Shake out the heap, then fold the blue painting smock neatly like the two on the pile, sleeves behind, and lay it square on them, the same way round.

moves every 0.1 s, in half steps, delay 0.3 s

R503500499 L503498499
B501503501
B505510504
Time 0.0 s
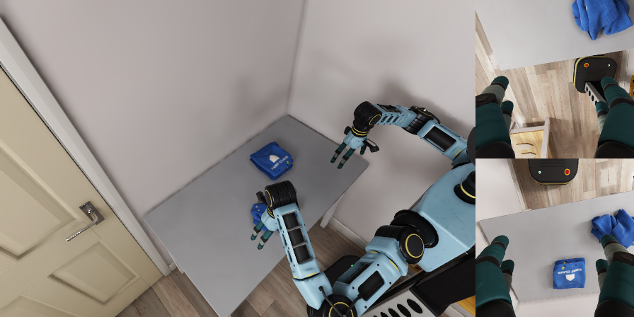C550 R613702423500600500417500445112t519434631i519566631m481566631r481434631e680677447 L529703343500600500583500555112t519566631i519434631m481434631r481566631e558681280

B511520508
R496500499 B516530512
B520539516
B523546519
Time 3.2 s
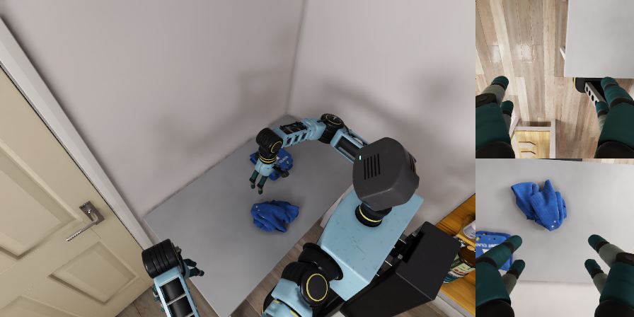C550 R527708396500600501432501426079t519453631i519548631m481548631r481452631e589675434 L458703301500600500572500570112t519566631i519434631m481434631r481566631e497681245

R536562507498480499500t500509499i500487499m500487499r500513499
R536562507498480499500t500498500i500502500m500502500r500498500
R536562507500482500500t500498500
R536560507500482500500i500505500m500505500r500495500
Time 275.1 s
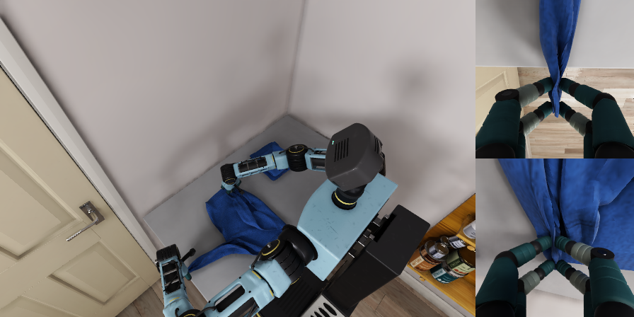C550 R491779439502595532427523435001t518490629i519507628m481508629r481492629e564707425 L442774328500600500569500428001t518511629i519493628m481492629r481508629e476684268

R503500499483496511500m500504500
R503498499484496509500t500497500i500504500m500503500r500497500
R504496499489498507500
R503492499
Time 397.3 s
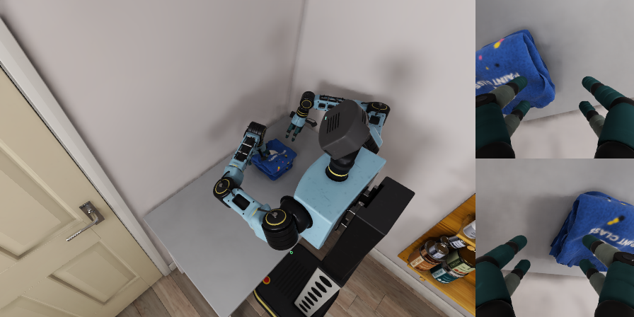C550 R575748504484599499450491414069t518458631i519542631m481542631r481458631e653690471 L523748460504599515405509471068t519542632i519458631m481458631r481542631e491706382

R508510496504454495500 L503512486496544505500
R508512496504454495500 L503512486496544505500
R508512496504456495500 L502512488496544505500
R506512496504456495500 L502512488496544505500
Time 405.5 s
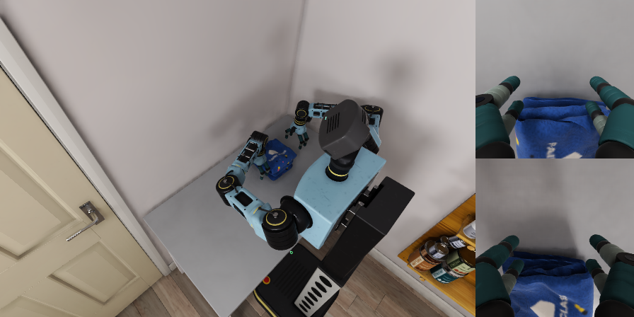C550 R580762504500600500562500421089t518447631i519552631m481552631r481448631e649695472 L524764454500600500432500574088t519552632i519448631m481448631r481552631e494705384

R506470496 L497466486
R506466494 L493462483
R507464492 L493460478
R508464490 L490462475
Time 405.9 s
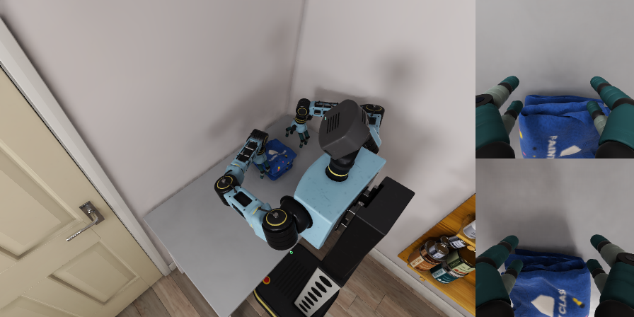C550 R581759504500600500562500421090t518447631i519553631m481553631r481447631e650694472 L523760453500600500432500574089t519553632i519447631m481447631r481553631e492704383

R510464489t500494500i500506500m500507500r500494500 L489466473t500507500i500493500m500493500r500507500
R511466487t500487500i500513500m500513500r500487500 L487470470500498500500t500511500i500487500m500487500r500513500
R511468487499502497500 L488474468500496500500t500511500
R510470484498506495500 L487478466498488499500
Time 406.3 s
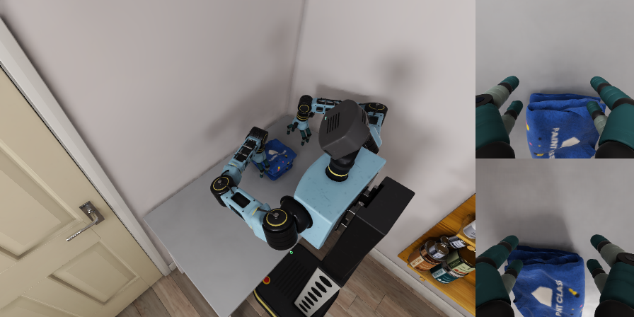C550 R582753503500600501562501421090t518447631i519553631m481553631r481447631e652691472 L522754450500600500432499574090t519553632i519447631m481447631r481553631e489703381

R512472483496512494500 L484480462498482499500t500503500
R513474481494514492500 L481480457498478499500m500499500
R514474478494516492500 L479482452500478500500
R515474476494516492500 L475482446500476500500
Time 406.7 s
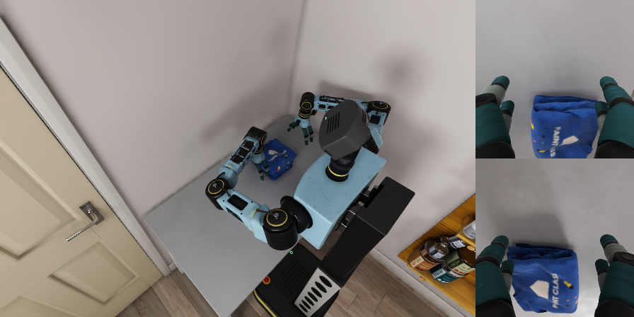C550 R584748501501600500560499420112t518434631i519566631m481565631r481434631e654689471 L520749445500600500429499571112t519565632i519434631m481435631r481566631e485702378

R516474472494516492500 L473484444500476500500
R519474471494516492500 L469484438498476499500
R520476467494516492500 L468486435498476499500
R523478466494516492500 L466486430498476499500
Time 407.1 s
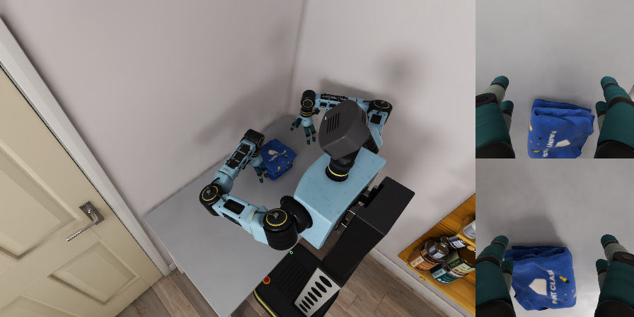C550 R586744498505600497552494415112t518434631i519566631m481566631r481434631e654687471 L516746437500600501421499561112t519566632i519434631m481434631r481566631e480702372

R522478461494516492500 L463488425498476499500e460482433
R525480460494516492500 L461490420498476499500e457468425
R524480456494516492500 L458490415498476499500
R527482454494516492500 L457490412498476499500
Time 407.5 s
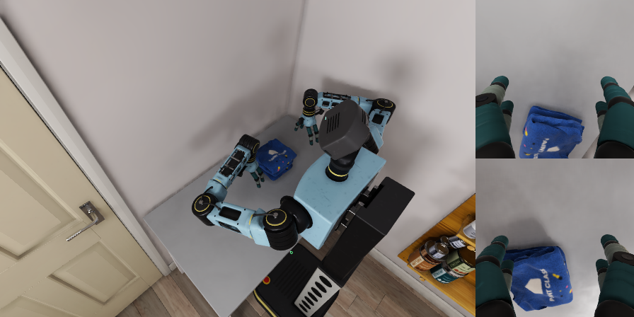C550 R590740493509599493544490411112t518434631i519566631m481566631r481434631e656685470 L511744427500600501413499549112t519566632i519434631m481434631r481566631e474703362

R527482454494514494500 L456492410498478499500
R526484456494514494500 L457494412498478499500
R524486458494512494500 L458496417498480499500
R522490461494512494500 L462496427498482499500
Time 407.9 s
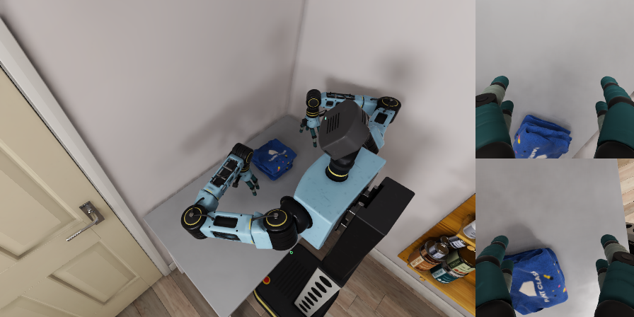C550 R594737486513599489534485407112t518434631i519566631m481566631r481434631e659681468 L504742413500600501407499536112t519566632i519434631m481434631r481566631e467699348

R518492466496510494500 L468498435498486499500
R516494472496508494500 L475498446498488499500
R514496478497506497500 L478498456497490501500
R510496484497504497500 L484500469
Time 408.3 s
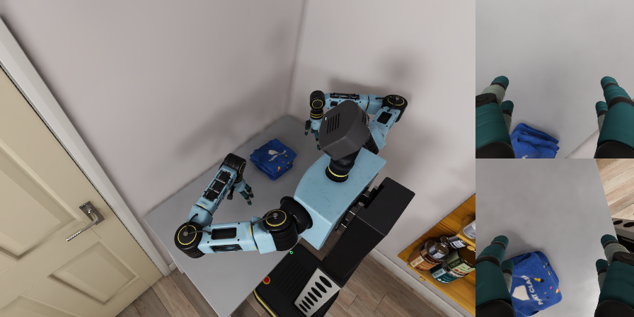C550 R598735479515598485527481406112t518434631i519566631m481566631r481434631e663677465 L497742400500600501403500525112t519566632i519434631m481434631r481566631e465697332

R506498489 L490500480500496500500
R505498493 L496500488500498500500
R501498496500502500500
R501498496
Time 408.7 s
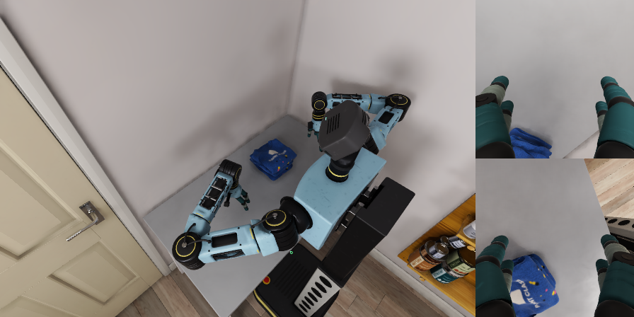C550 R600734475517597483523479405112t518434631i519566631m481566631r481434631e664674463 L493741393500600500402500520112t519566632i519434631m481434631r481566631e465695323

hold
hold
hold
hold
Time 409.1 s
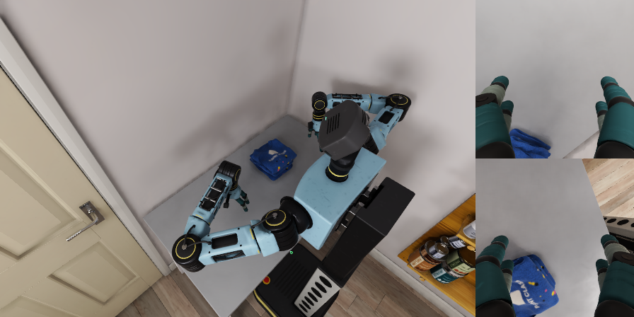C550 R600734475517597483522479405112t518434631i519566631m481566631r481434631e664674463 L493741392500600500402500520112t519566632i519434631m481434631r481566631e465695321

L500500500
L502500501
hold
hold
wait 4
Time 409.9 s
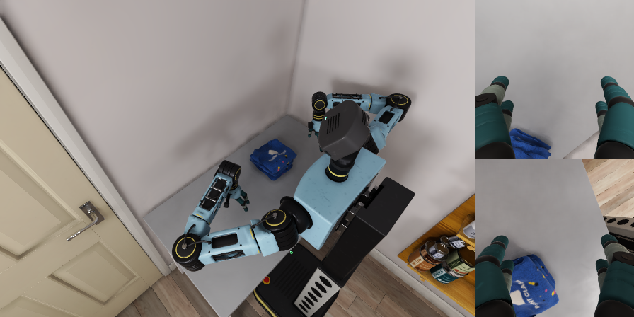C550 R600734475517597483522479405112t518434631i519566631m481566631r481434631e665674463 L493742392500600500402500520112t519566632i519434631m481434631r481566631e465695322

hold
hold
hold
hold
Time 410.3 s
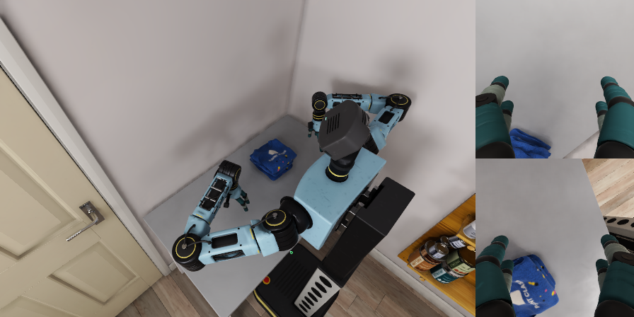C550 R600734475517597483522479405112t518434631i519566631m481566631r481434631e665674463 L493742392500600500402500520112t519566632i519434631m481434631r481566631e465695322

hold
hold
hold
hold
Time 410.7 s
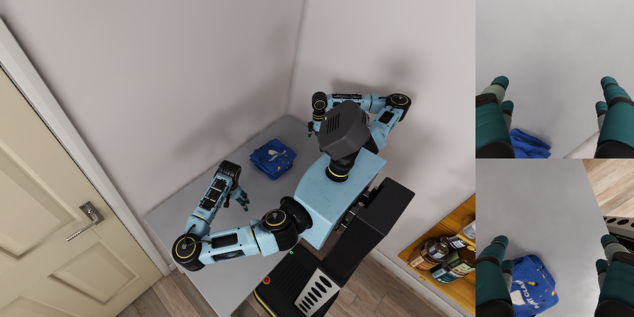C550 R600734475517597483522479405112t518434631i519566631m481566631r481434631e665674463 L493742392500600500402500520112t519566632i519434631m481434631r481566631e465695322

done
